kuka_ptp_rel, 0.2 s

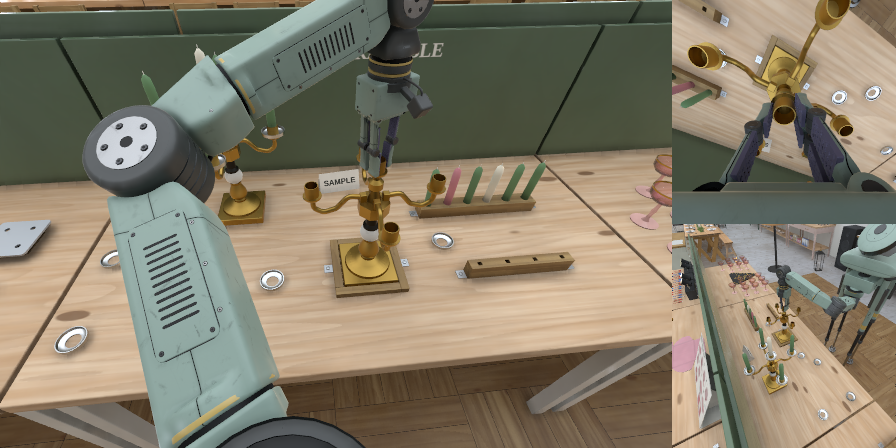R joints -14 109 72 88 71 108 88, 654 -276 1045, 0 0 -100, -22 98 0, 27. Torso joints 620. Base. Camera 232 -29 1353, 67 -26 -70, -36 -93 0

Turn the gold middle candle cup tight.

PTP_REL {A1 -0.22, A2 0.17, A3 0.15, A4 0.41, A5 -0.22, A6 -0.39, A7 24.89}
GRIP(0.0)
SET_torso({t1 0.9})
